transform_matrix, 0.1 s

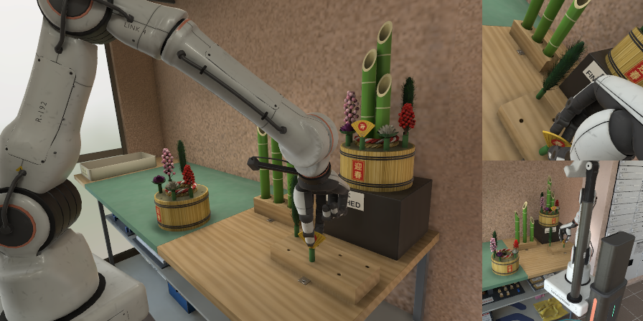R 512 -311 114, 0 1 -100, 97 23 0, 12, tips 22 49 176, 34 83 178, 9 82 178, -14 57 93, -30 56 84. Base. Camera -79 -586 461, 76 61 -23, 61 -79 -7
matrix: -0.226 0.974 0.000 0.512 0.974 0.226 0.009 -0.311 0.009 0.002 -1.000 0.114; gripper: 0.012; thumb: 0.022 0.049 0.176; index: 0.034 0.083 0.178; middle: 0.009 0.082 0.178; ring: -0.014 0.057 0.093; little: -0.030 0.056 0.084
base: 0.000 0.000 0.000

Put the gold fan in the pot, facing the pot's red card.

matrix: -0.226 0.974 0.000 0.512 0.974 0.226 0.010 -0.311 0.009 0.002 -1.000 0.114; gripper: 0.004; thumb: 0.022 0.052 0.176; index: 0.034 0.078 0.178; middle: 0.009 0.077 0.178; ring: -0.014 0.057 0.094
